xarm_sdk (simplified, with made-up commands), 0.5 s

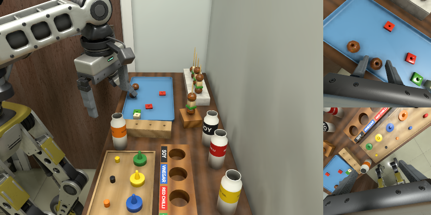R 497 -100 261, 1 9 -100, -24 -97 -9, 110. L 380 338 39, 46 34 -82, 59 -81 0, 45. Base. Camera 743 -558 551, -21 82 -53, 97 25 0
right.set_servo_cartesian([497.2, -99.6, 261.1, -174.7, 0.6, -14.0])
right.set_gripper_position(850)
left.set_servo_cartesian([379.7, 337.5, 38.8, -179.9, -34.9, 36.2])
left.set_gripper_position(347)
base.move(0.0, 0.0, 0.0)

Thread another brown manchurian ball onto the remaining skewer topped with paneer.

right.set_servo_cartesian([497.1, -99.7, 260.8, -174.8, 0.6, -14.0])
left.set_servo_cartesian([378.5, 337.2, 21.8, -180.0, -34.8, 36.2])
